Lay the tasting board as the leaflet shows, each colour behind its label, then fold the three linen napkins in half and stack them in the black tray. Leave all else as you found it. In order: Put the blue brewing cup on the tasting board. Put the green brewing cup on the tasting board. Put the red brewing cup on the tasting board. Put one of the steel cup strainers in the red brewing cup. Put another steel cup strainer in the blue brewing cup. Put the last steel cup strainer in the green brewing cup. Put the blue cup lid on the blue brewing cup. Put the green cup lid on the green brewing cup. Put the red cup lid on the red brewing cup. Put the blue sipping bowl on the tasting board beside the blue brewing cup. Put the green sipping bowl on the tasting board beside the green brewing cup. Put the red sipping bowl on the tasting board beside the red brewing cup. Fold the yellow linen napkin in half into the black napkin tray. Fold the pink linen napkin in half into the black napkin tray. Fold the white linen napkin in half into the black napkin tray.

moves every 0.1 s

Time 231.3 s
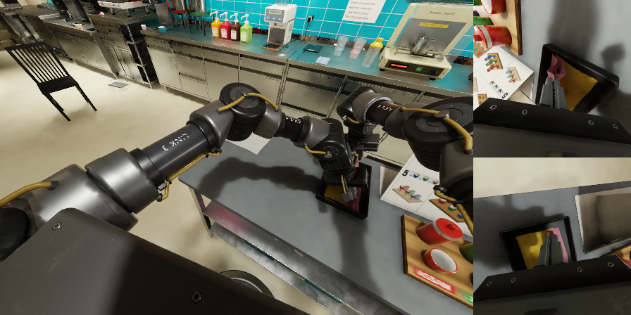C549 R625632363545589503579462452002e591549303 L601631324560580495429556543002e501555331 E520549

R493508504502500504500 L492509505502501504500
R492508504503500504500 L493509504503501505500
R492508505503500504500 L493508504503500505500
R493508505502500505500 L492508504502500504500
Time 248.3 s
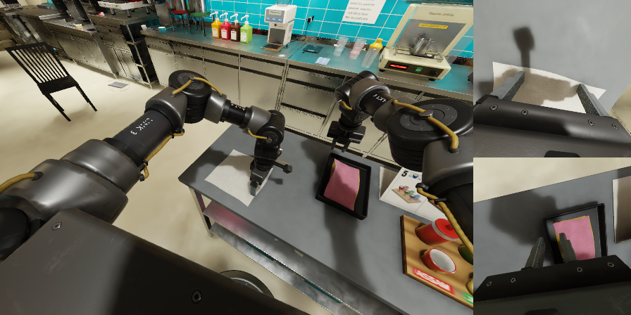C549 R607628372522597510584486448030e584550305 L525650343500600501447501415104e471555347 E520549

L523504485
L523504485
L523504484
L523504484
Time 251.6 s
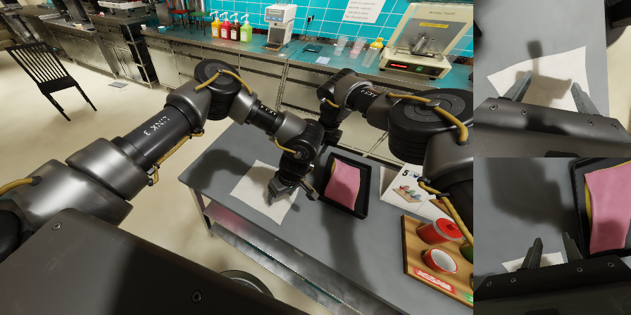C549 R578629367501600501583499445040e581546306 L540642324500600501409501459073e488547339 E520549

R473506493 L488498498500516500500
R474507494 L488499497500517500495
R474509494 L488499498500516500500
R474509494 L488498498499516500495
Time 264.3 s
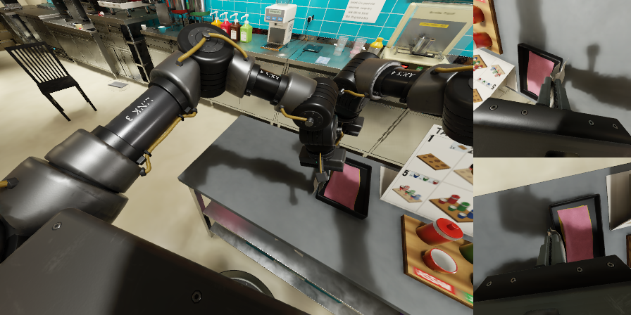C549 R598614368525596512584484448002e590531301 L574614328544590501421538548008e485532338 E520549

R532499496499500494500 L532500496498499492500
R532500494497500493500 L531500494497499492500
R531501493496500492500 L531500492497500493500
R530501492496500491500 L531500491497500493500
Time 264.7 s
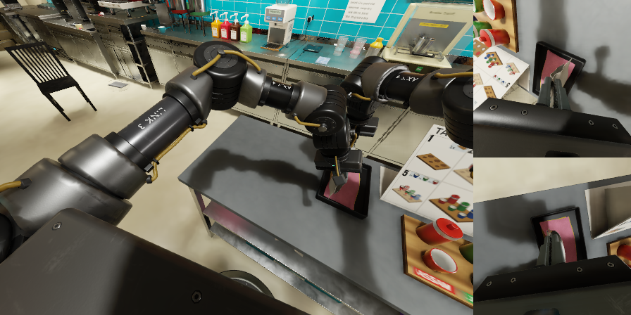C549 R610615366534594509582475449002e591532301 L586614326552585498425547546008e491538336 E520549

R532500491496500491500 L532501490496500492500
R532500491496500492500 L532501490496500492500
R531501491496499492500 L531501490496500493500
R531502490496499491500 L531501489496499493500e515514490
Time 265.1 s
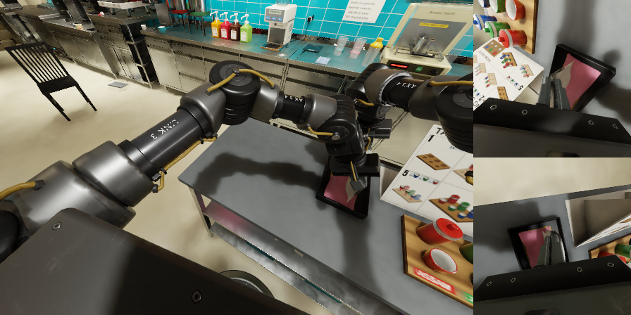C549 R626615361547588503578460452002e592535301 L602615322562578493431558542008e497545332 E520549

R529502489496500491500 L529501488496499492500e513514491
R525501488496500492500 L525502487497500492500e511515492
R521502488496500493500 L521502487497500493500e509514493
R515506491498500495500 L514506490497499495500
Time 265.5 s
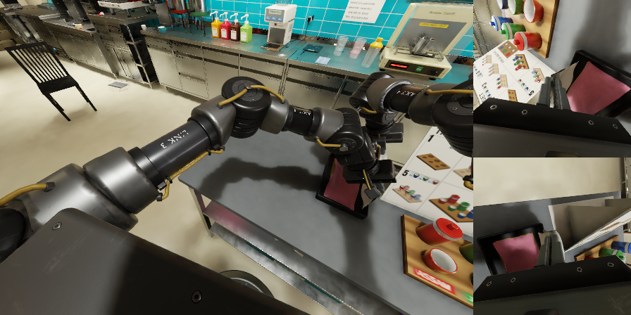C549 R636616357555583498574450455002e594537301 L612616317569572490437567539008e503551329 E520549

R508510495499500497500 L508510494
R504510498 L504510497500500499500
R501508499 L501508498500500499500
R500504500 L499505498
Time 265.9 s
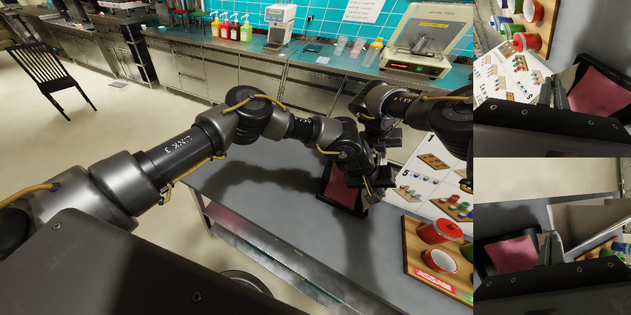C549 R638620355558582497572447455002e594540301 L614620316571570489438569538008e504555327 E520549

R500501500 L499502499
hold
hold
R500500500
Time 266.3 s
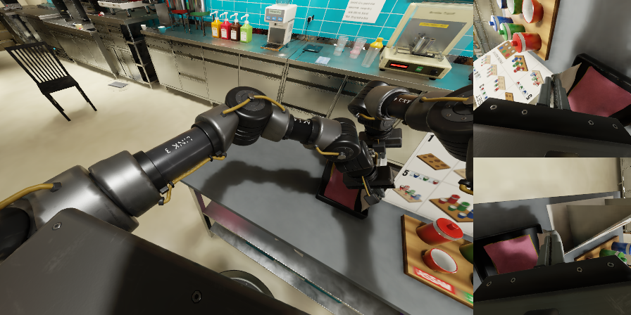C549 R638620355557582497572448455002e594540301 L614620316571570489438569538008e504556327 E520549

hold
hold
hold
hold
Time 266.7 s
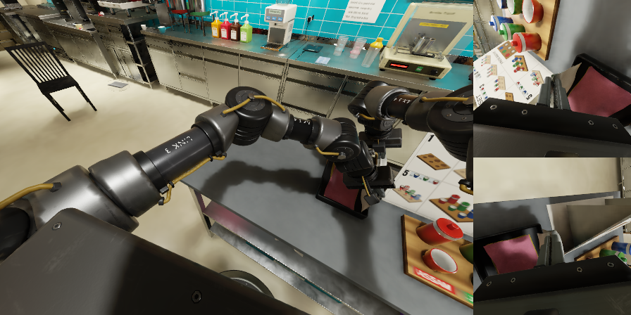C549 R638620355557582497572448455002e595540301 L614620316571570489438569538008e504556327 E520549

hold
hold
hold
hold
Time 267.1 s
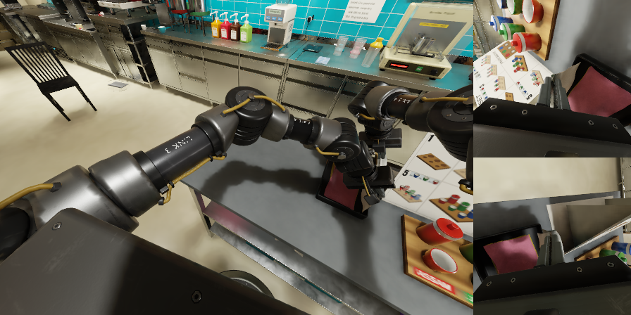C549 R638620355557582497572448455002e595540301 L614620316571570489438569538008e504556327 E520549

hold
hold
R500503500 L499503499
R500506500 L499506500
R499508501500499500500 L499508501
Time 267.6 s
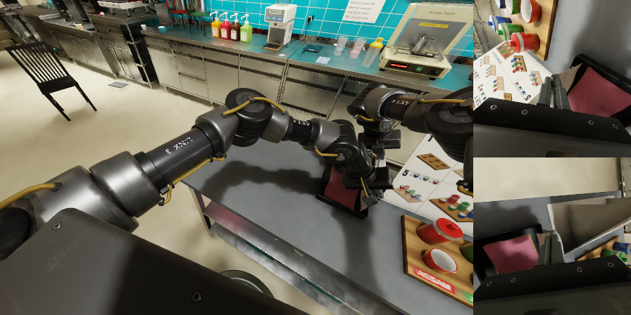C549 R638622355557582497572448455002e595541301 L614622316571570489438569538008e504557327 E520549

R498509502 L498508501
R494507504501500501500 L494507503501500502500
R491503506502500502500e500507501 L491504505
R490501506502500502500 L489502506502500502500
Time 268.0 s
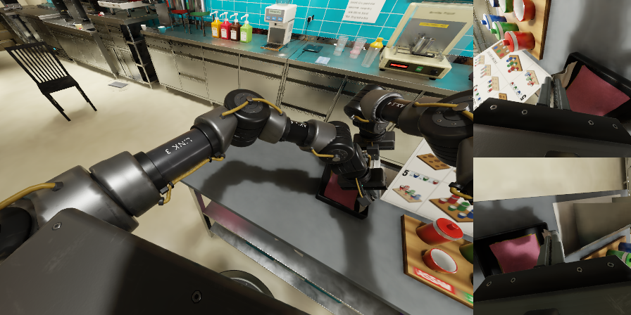C549 R635625357556583498574450454002e594544302 L611625317570571490437567539008e503558328 E520549

R491502505501500502500 L489502506502500503500
R490503506501500502500 L490503506501500503500
R490504506501500502500 L490504505501501503500
R491505506502500503500 L491504505502501503500
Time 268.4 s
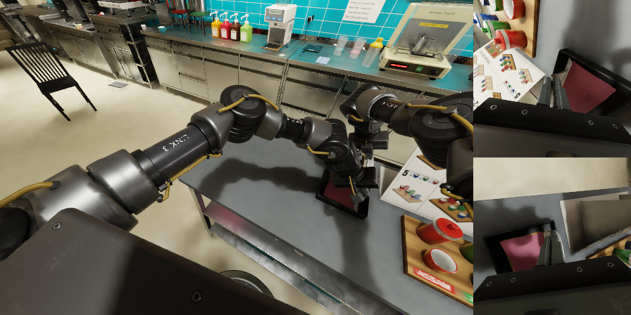C549 R631626359553585500575453454002e592546303 L607626320566574491434563541008e501556330 E520549

R493505505502500503500 L493504504502500503500
R495504503501500502500 L494504503
R496503502501500501500 L496503502500500502500
hold
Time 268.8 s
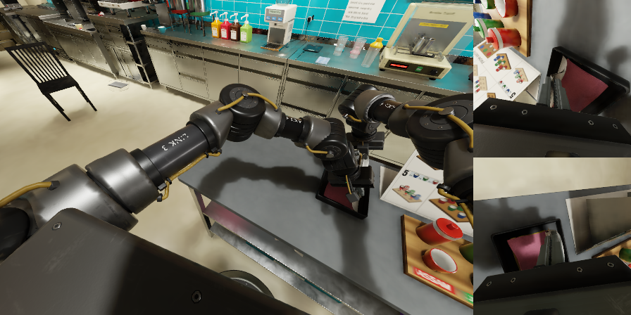C549 R629628361550586501576456453002e591547303 L605628321564577492432561541008e501556330 E520549

R500500501 L499500500
hold
R500500500
hold
R499500501 L499500500
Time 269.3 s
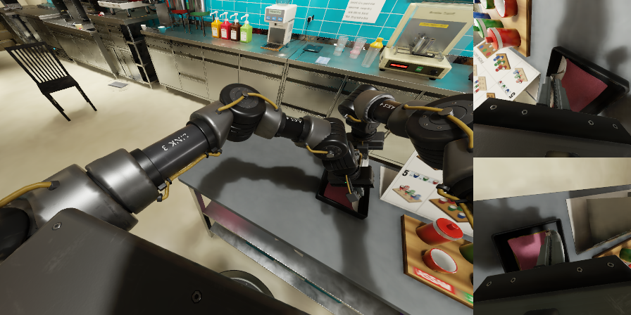C549 R629628361550586501576456453002e591547303 L605628321564577492432561541008e501555330 E520549

R497502502500500501500 L496502502501500501500
R495503503501500502500 L494503503
R493504505501500502500 L493504504501500502500
R492505506502500502500 L491505505501501503500
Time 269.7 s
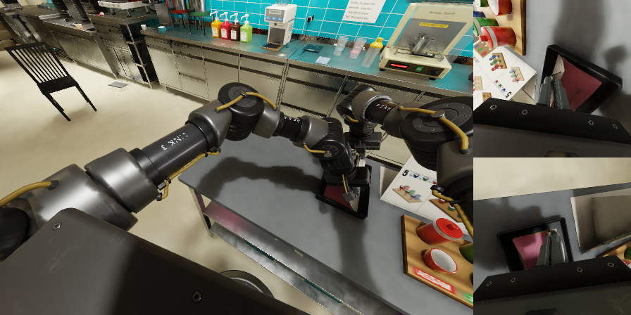C549 R626630363548588502577459452002e590548304 L602629323562578494431558542008e500555331 E520549

R491506506502500503500 L491506505502501503500
R491507505502500504500 L491507504502500504500
R492508505502499504500 L492507504502500504500
R493507504502500504500 L493507504502500504500
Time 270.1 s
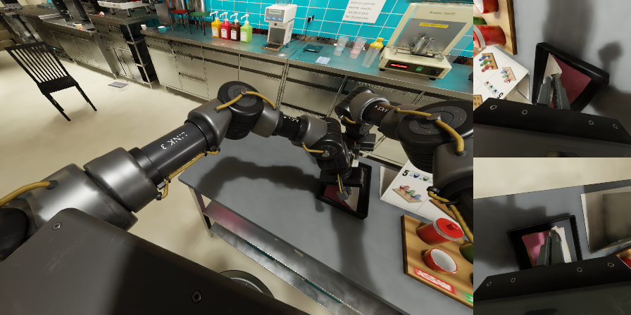C549 R623633365543590504580465451002e589550304 L598632325558582496428553544008e499555331 E520549

R493507504503500504500 L493508504502500504500
R493508505503500504500 L493508504502501505500
R494508505502500504500e502509500 L493508504502501505500
R494508504502500505500e503508498 L493507504503500504500e503496498
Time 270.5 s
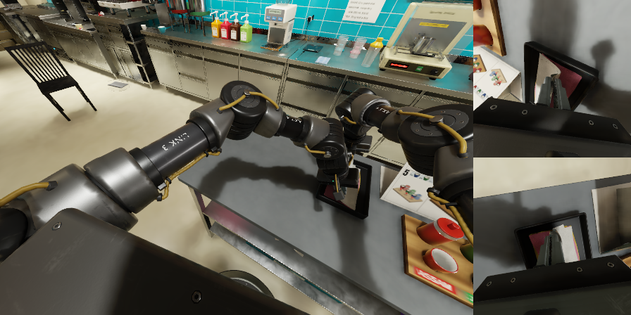C549 R620635367537593507582471450002e590551304 L595635327552586498425547546008e501554330 E520549

R494508504502500505500e504506500 L493507504503500504500
R494507504503500504500 L494507503502500504500
R493508504503500504500 L493509502502500505500
R494507504502500504500 L493508504502500505500
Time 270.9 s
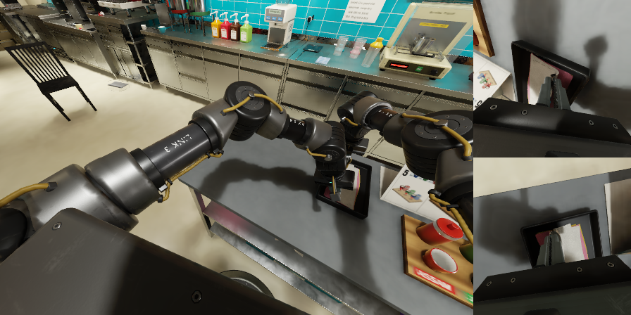C549 R617639368531595510583479449002e592554303 L592639329546589501422540548008e503554329 E520549

R493508504502500504500 L494508504502500504500
R493508504502500504500 L494507504502500503500
R495506504502500503500 L494506503502500503500
R496504503502500502500 L495505502501500503500
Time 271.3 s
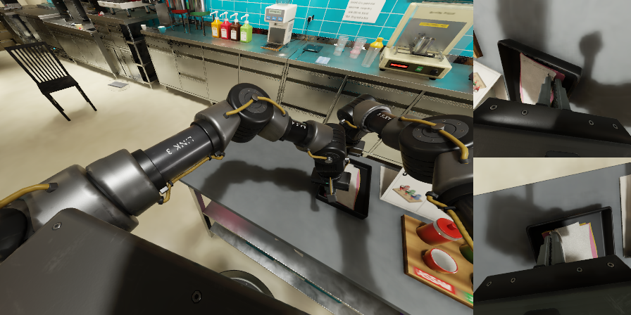C549 R614643370526596513584484448002e593556303 L590642330542591504420535549008e504554328 E520549

R497503502 L496503501
R498502501501500501500 L498502501501500501500
R499501501
L499500500
hold
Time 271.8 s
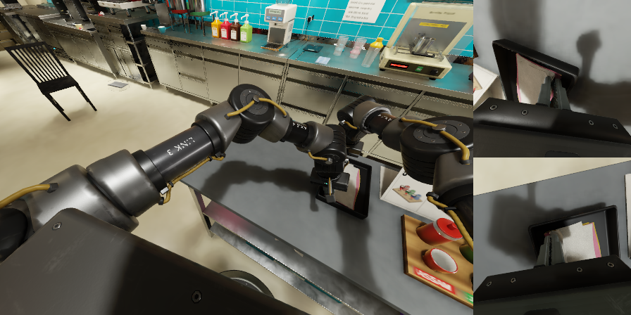C549 R614643370525596514584486448002e593557303 L589643331540591505420533549008e504554327 E520549

hold
hold
R501498500500500499500 L501497499499500499500
R502495499499500498500 L503495498499500498500
R504493498498500497500 L504493497498500497500
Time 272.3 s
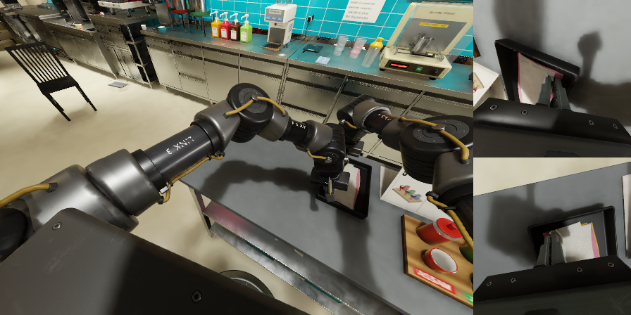C549 R614643370526596513584484448002e593556303 L590642331542591504420535549008e504554328 E520549

R505491497498500496500 L504491496498500496500
R506489496498499495500 L505489496497500495500
R507487495497499494500 L507487495497500494500
R509486494497500494500 L510486493497500494500
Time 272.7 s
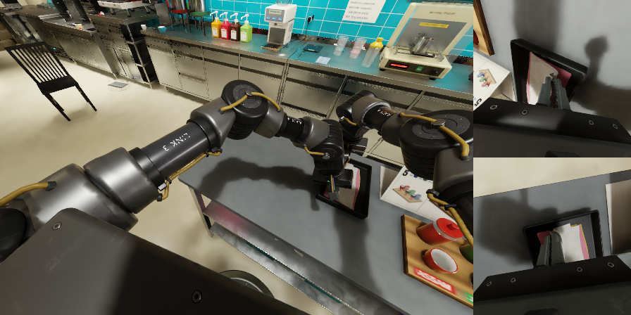C549 R617639369532594510583478449002e591554303 L592638329547588501422541548008e501553330 E520549

R511485493497500494500 L511485493497500494500
R513484492497500494500 L512484492497500494500
R513484492497500494500 L513484491497500494500
R513484492497500494500 L513484491496500494500
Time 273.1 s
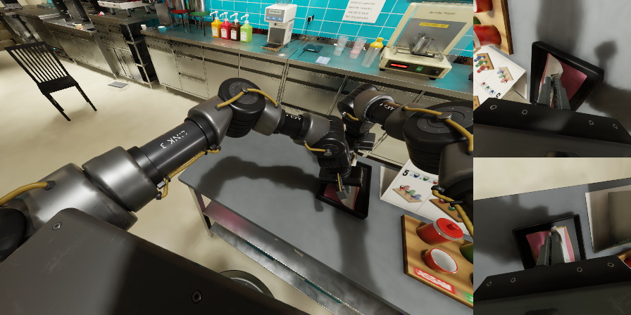C549 R622631365541591506580467451002e591550303 L598631325556583497427551545008e500553331 E520549

R513484492497500494500 L512484492496500494500
R513484492497500494500 L512484492497500494500
R513484492497500495500 L512484492497500495500
R513484492497500495500 L513483491497500496500
